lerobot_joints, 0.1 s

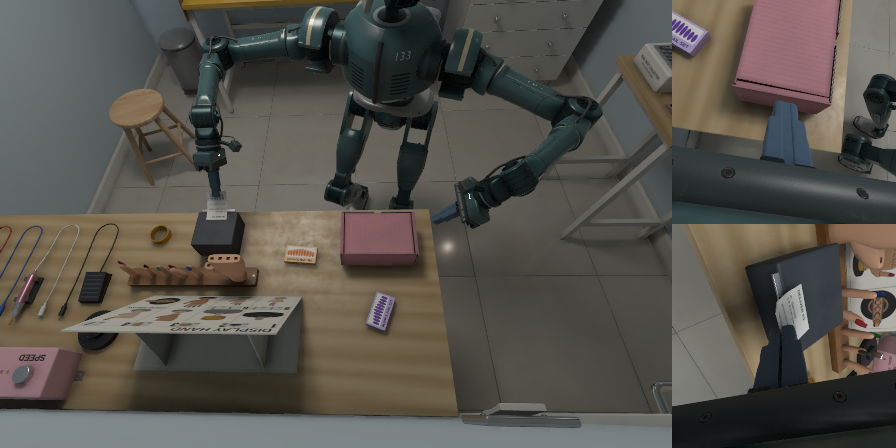R joints 79 71 -77 99 -100 53 -80, 570 -350 115, 61 22 -76, 72 25 65, 0. L joints 79 74 -73 103 -64 66 -49, 476 268 145, 24 -61 -75, -95 -31 -5, 0. Torso joints 265. Base. Camera 958 212 892, -45 -22 -87, -35 94 -5
{"right_j1.pos": 78.8, "right_j2.pos": 71.0, "right_j3.pos": -77.2, "right_j4.pos": 99.0, "right_j5.pos": -99.7, "right_j6.pos": 52.9, "right_j7.pos": -79.8, "right_grip.pos": 0, "left_j1.pos": 79.5, "left_j2.pos": 73.7, "left_j3.pos": -73.4, "left_j4.pos": 102.8, "left_j5.pos": -63.7, "left_j6.pos": 65.6, "left_j7.pos": -48.6, "left_grip.pos": 0, "t1.pos": 264.5, "forward.pos": 0.0, "left.pos": 0.0, "turn_left.pos": 0.0}

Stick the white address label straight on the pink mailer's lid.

{"right_j1.pos": 81.7, "right_j2.pos": 76.4, "right_j3.pos": -74.4, "right_j4.pos": 104.5, "right_j5.pos": -96.2, "right_j6.pos": 57.9, "right_j7.pos": -80.3, "right_grip.pos": 0, "left_j1.pos": 79.5, "left_j2.pos": 73.7, "left_j3.pos": -73.4, "left_j4.pos": 102.8, "left_j5.pos": -63.8, "left_j6.pos": 65.6, "left_j7.pos": -48.6, "left_grip.pos": 0, "t1.pos": 264.5, "forward.pos": 0.0, "left.pos": 0.0, "turn_left.pos": 0.0}
